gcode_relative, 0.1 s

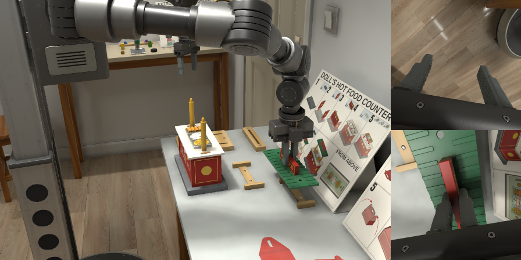R 588 -306 106, 0 0 -100, 100 -7 0, 11. L 476 411 181, 0 0 -100, -83 -56 0, 68. Base. Camera 92 -1252 691, 21 88 -42, 97 -25 -4

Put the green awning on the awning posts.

T1 G91 G1 X-12.8 Y11.1 Z17.0 A-0.1 B0.0 C0.2 S0.0
